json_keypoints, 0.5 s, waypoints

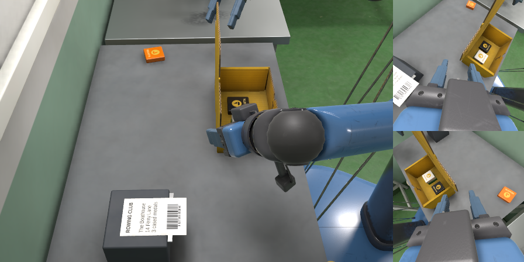R 444 -183 959, 36 66 -66, 88 -48 0, 50. L 450 198 960, 34 -67 -66, -89 -45 0, 50. Base. Camera 505 714 1504, 0 -69 -73, -100 1 -1
{"right": {"points": [400.7, -262.4, 1038.3, 413.3, -166.4, 959.3, 474.4, -199.7, 959.3]}, "left": {"points": [409.5, 278.6, 1038.6, 418.4, 181.9, 959.8, 481.2, 213.4, 959.6]}, "base": [0.0, 0.0, 0.000]}

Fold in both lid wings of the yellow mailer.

{"right": {"points": [421.9, -232.1, 1030.5, 418.1, -135.4, 951.6, 483.9, -157.9, 951.4]}, "left": {"points": [429.4, 245.9, 1031.4, 423.0, 149.2, 952.5, 490.0, 170.3, 952.4]}, "base": [0.0, -0.1, 0.000]}
